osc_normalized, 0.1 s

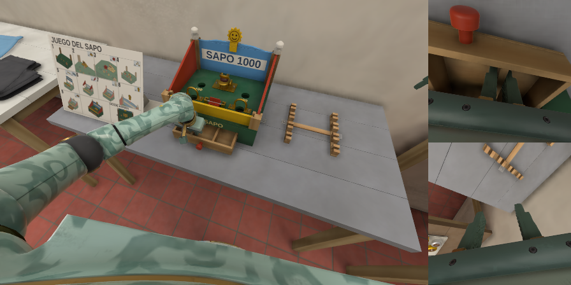R 517 -423 362, 41 -15 -90, 72 66 22, 48. L 554 181 38, 31 -5 -95, 17 99 0, 9. Base. Head 11 54. Camera 105 13 620, 57 11 -81, 18 -98 0

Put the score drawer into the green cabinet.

[0.000, 0.000, 0.000, 0.000, 0.000, 0.000, 0.13, 0.003, -0.002, 0.001, 0.000, 0.000, 0.000, 0.99, 0.000, 0.000, 0.000, 0.000, 0.000]
